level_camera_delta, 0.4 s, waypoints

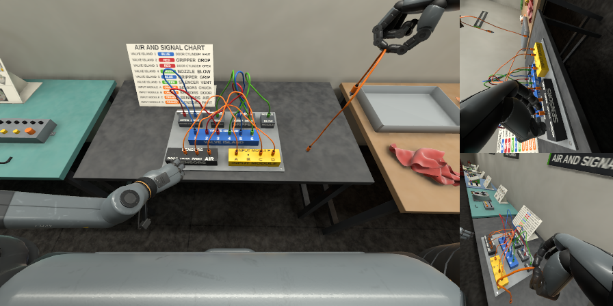R 353 224 423, -28 94 -19, -58 0 82, 0, tips 17 37 108, 24 51 109, 6 45 63, -14 42 56. L -210 578 288, -28 73 62, -89 5 -45, 25, tips 17 -26 123, 25 -67 125, 6 -67 125, -14 -68 121. Base. Head 0 57. Camera 715, 0 84 54, 100 0 0

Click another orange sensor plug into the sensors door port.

R500500500t500506497i499494496m500500500r500500500 L500500500t500500500i500500500m500499500r500501500 B500500500
